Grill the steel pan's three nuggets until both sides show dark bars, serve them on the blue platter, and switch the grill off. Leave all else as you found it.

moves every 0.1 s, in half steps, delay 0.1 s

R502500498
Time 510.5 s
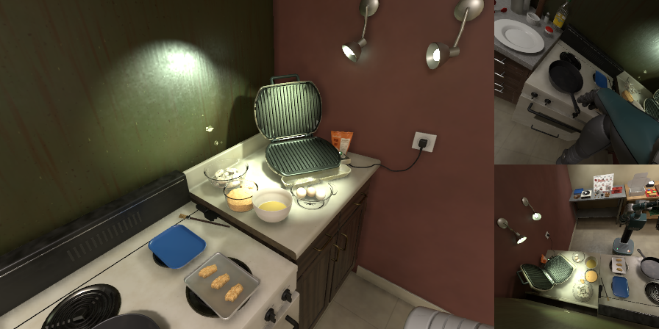C529 R472612259501600500438500578096t515488623i521606624m504606625r487607622l472604602e553588285

hold
Ri501500500r500489501l500498501
Ri502500500m501500500r500458494l502476507
Ri502500500m502500500r502437467l506446496
Rm502500500r503449447l507439468
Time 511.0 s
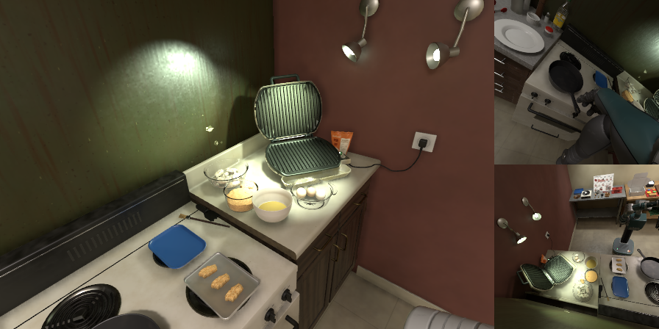C529 R472612259501600500438500578096t515488623i523605624m505606625r488550603l476562606e553588285

Rr502477457l505461455
Rl501489465
Rr500500496l500500486
Rr500500498l501500497
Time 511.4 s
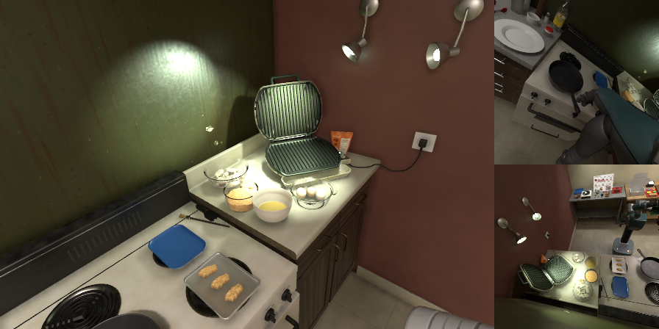C529 R472612259501600500438500578096t515488623i523606624m506606625r490539571l478538563e553588285

R500498498r500500498l501500498
R500492498r500500498e500492500
R499482496r500500498e500482500
R501474496r500500498l500500498e500474500
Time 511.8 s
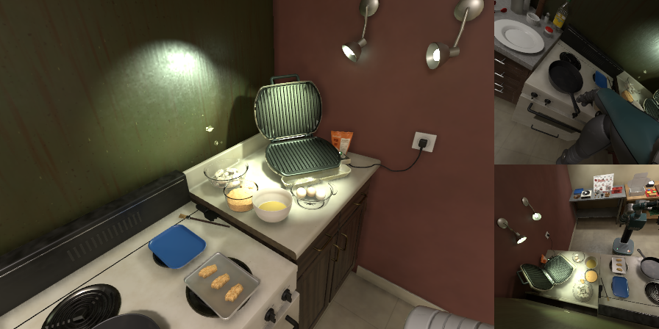C529 R472610259501600500438500578096t515488623i523606624m506606625r490539568l479538562e553587285

R501468496e500468500
R502460498e500462500
R500450498r500501499l500501499e498456498
R500444498e498454498
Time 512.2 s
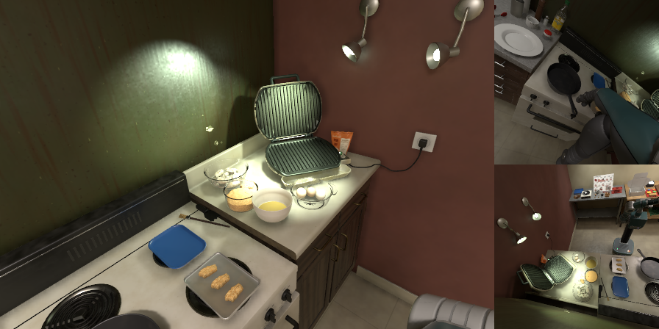C529 R472601259501600500438500578096t515488623i523606624m506606625r490540566l479539560e553579285

R502448498e500454498
R502454498e500456500
R502458498e500456502
R500454498e498456500
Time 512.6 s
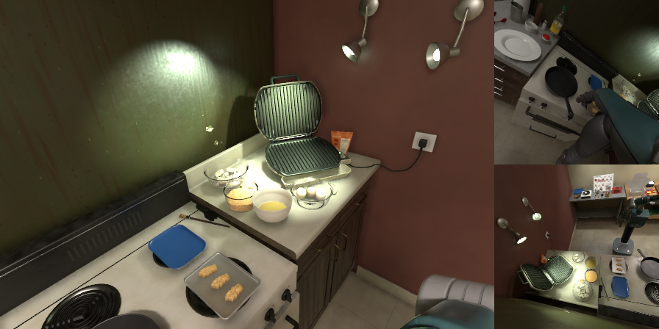C529 R472592259501600500438500578096t515488623i523606624m506606625r490540566l479539559e552570285

R500456498e500456500
R502456498e500456500
R501458496e500456502
R501454496e500456500
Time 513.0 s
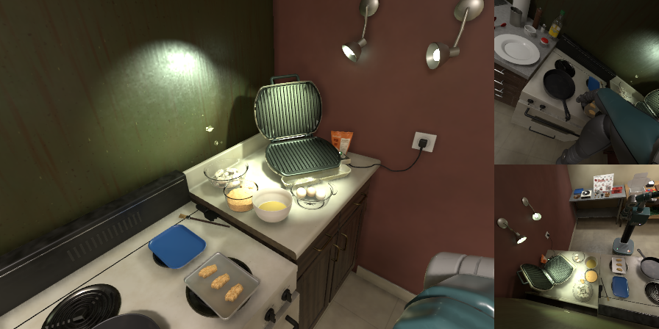C529 R472583259501600500438500578096t515488623i523606624m506606625r490540566l479539559e552561285

R500456498e498456500
R500454498e500456500
R502456498e500456502
R501456496e500456500
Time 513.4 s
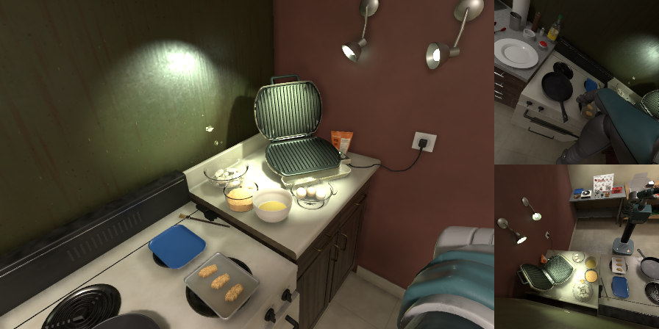C529 R472573259501600500438500578096t515488623i523606624m506606625r490540566l479539559e552552285

R501458496e500456502
R500456498e500456500
R502456498e500456502
R502454498e500456500
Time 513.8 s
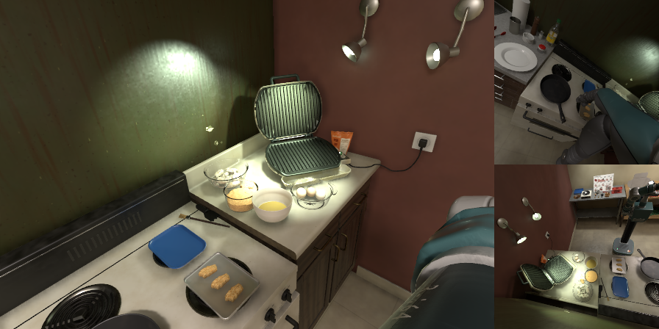C529 R472566259501600500438500578096t515488623i523606624m506606625r490540566l479539559e552543285

R502456498e500456500
R500458498e500458500
R499458496e498458500
R501456496e498456500
